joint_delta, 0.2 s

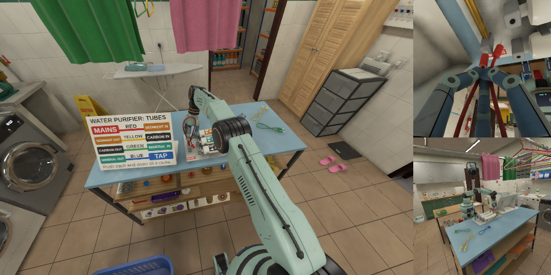R joints -9 63 32 18 94 151, 604 184 119, -30 28 -91, -78 -62 7, 0, tips 0 -7 148, 4 2 147, -5 8 148. Torso joints 293. Base. Head -12 46. Camera 50 194 687, 68 -14 -72, -20 -98 0

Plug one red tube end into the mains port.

R500505505500491497516t500520489i480489486m520484484 B500500500
